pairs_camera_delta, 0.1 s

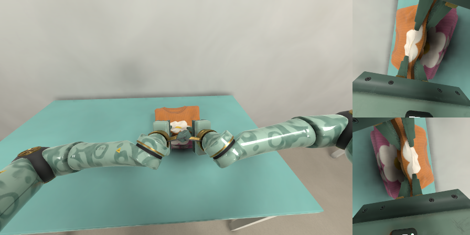R 57 55 490, -29 -11 95, -3 -99 -12, 7. L -29 54 488, 18 -13 98, 4 99 13, 16. Base. Head -3 41. Camera 462, 0 -75 -66

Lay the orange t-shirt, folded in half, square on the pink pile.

R: grip=-3 | L: position x=+0 y=+2 z=+1 rotation rx=+0.0 ry=+0.1 rz=-0.1 grip=-8
